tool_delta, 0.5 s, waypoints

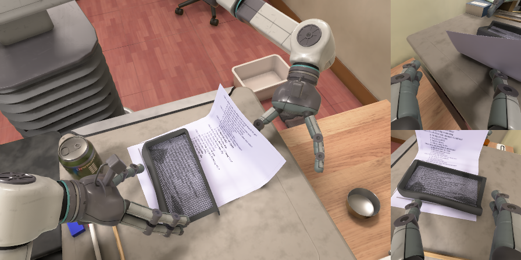R -103 499 243, 63 68 37, 58 -10 -81, 126, tips 0 -75 145, 12 74 147, -12 74 146. L 137 518 334, -32 53 -78, -90 9 43, 126, tips 0 75 145, 12 -74 147, -12 -74 147. Camera 571, -5 79 61, 100 7 0

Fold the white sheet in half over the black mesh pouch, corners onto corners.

R506475500483490530500t500500500i500500500m500500500 L500500500t500501500m500501501
